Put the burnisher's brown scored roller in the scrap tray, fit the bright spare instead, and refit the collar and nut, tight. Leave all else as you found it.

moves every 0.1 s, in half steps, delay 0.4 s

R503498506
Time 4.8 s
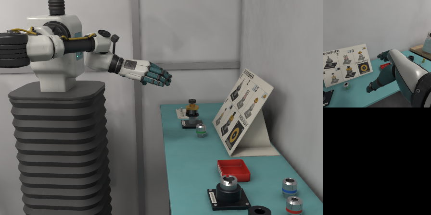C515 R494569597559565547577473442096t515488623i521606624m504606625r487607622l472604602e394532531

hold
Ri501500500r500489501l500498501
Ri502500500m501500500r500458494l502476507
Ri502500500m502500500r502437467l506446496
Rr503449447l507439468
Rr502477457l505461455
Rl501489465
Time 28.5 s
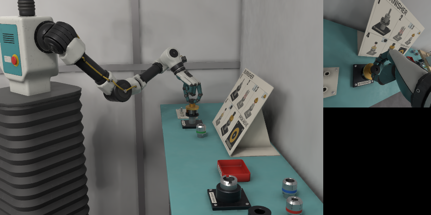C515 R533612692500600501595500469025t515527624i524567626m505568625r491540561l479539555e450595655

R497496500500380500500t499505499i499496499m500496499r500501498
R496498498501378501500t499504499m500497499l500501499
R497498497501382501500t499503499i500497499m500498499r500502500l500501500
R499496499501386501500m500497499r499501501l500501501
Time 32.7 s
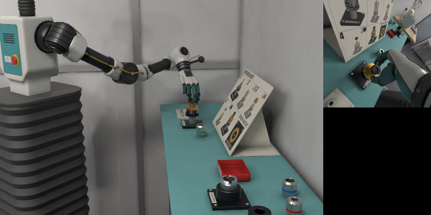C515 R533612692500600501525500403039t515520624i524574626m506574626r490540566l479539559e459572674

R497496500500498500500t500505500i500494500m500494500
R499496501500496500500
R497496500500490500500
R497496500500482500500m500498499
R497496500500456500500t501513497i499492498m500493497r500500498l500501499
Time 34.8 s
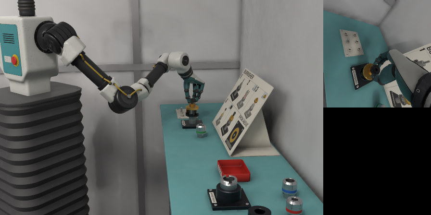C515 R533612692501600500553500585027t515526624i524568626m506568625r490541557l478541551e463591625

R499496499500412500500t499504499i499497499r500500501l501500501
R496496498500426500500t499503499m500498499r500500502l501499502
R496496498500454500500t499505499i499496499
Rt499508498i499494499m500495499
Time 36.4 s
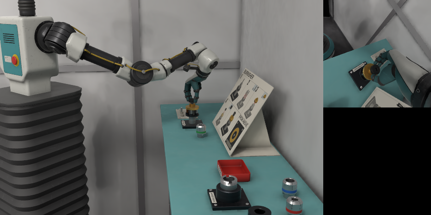C515 R534612692500600500462500593033t515523624i524571626m506571626r490542558l478541553e473577637

R494498503503614500500r500500502l500500502
R496498504500618500500
R497498503500620500500t499499501r500500502l501498503
R497496503500622500500r500500502l501498503
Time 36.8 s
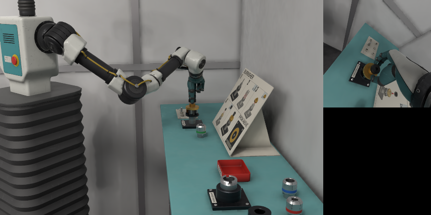C515 R533612691500600500525500597038t516521624i524574626m506574626r490542560l478541554e465589625

R499498501499624501500r500500502l501499503
R497498503499624501500r500500502
R496498501499624501500
R496496501499624501500r500499501
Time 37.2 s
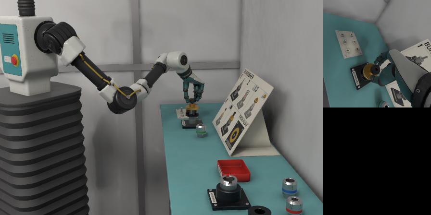C515 R533612692500600501586499550039t515520624i523574626m506574626r490542562l478539557e454598636

R497496503497622503500
R497496503497618503500r500499501
R496496501497610503500r500499501
R494494500499596501500
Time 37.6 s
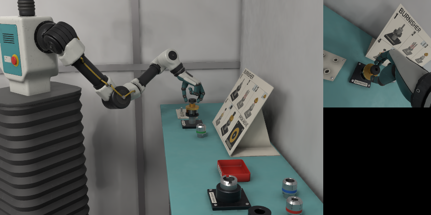C515 R533612692500600502595500470040t515520625i523574626m506574626r490542565l479539559e450595657

R496494498499578501500
R496494498499546501500
hold
hold
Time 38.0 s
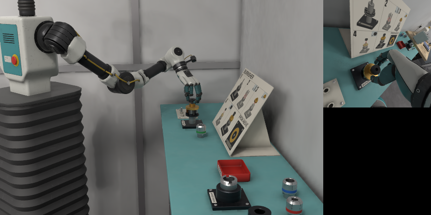C515 R533612692500600501547501412040t515520625i523574626m506574626r490540566l479539559e456579671

hold
R497496500500498500500t500507500i500494500m500494500
R497496500500496500500
R497496500499490499500i500494500m500494500
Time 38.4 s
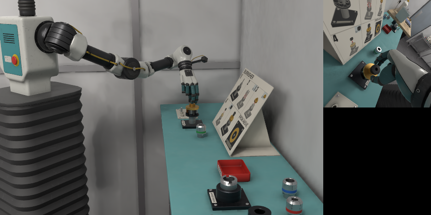C515 R533612692500600501521501402040t515520625i523574626m506574626r490540566l479539559e459571674

R496496498500482497500t501510498i500495499m500496499r500500499l500500499
R496496498501456499500t500502499i500497499m500498499r500500501l500500501
R497498500500430500500m500498499r500500501l500500501
R497496500500406500500m500497499r500500501
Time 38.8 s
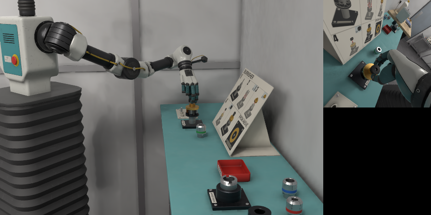C515 R533612692500600500524500403029t515525625i524569626m506569626r490540566l479539559e459572674

R497496500500392500500i500497500
R496496498500382497500t500504499i500498499m500498499r500500499l500500499
R496496498500378497500t500510498i499496499m500496499r500500498l500500498
R496496498500378497500t501515496i499494498m500494498r500500497l501500497
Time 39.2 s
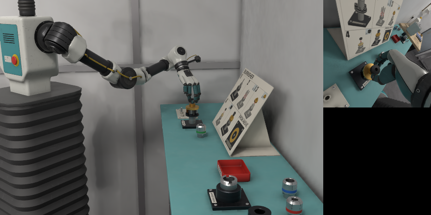C515 R533612692500600501562501421029t515525625i524568625m506569625r490540567l479539560e454585667

R496496498500378500500t501518495i499492498m500492497r500500497
R497496500500378500500i499491498r500500497l501501497
R497494500500380500500r500500497
R497494500500378500500r500500497l500500498
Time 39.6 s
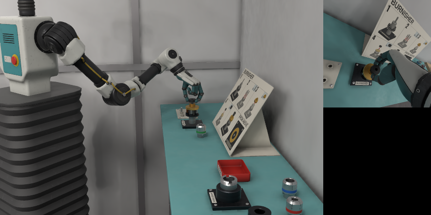C515 R533612692500600501599500489027t516526624i524568625m506568625r490540565l479539558e450597650

R497496500500380500500t500516496i499492498r500500497l500500498
R497496500501382501500
R497494500501386501500t500515496r500501497l500501498
R499494499501390501500t501514497i499493499m500493498l500501498
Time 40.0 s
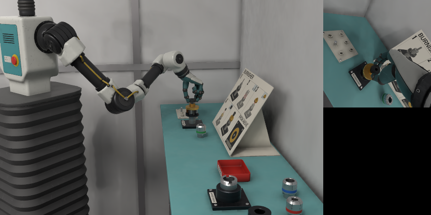C515 R533612692500600499576500565026t516527624i524568625m506568625r490540561l479540555e458596630

R499496499501394501500r500501498l500501498
R499496499501400501500t501513497i499494499r500501498
R497496500500412500500t501511497m500495498l500501499
R497496500501426499500t500507498i499496499m500496499r499501499
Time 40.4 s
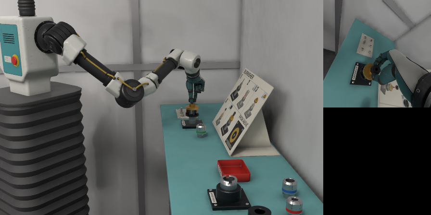C515 R533612692501600499509501600026t515527624i524568625m506568625r490541558l479541553e468585628

R494494500501454499500t500506499i499497499m500497499r499501500
R496494498500480500500l500500501
R496496498t500510498i499495499m500496499
Rt500512497m500495498
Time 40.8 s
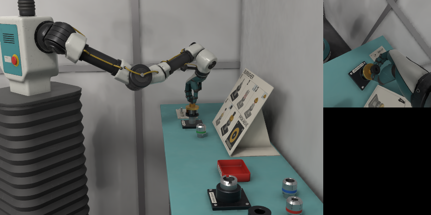C515 R534612692500600501451500587027t516526624i524568625m506568625r490542556l478542551e475571644

Rl501500499
Rt499510498r500501499
Rm500495499
R494494500
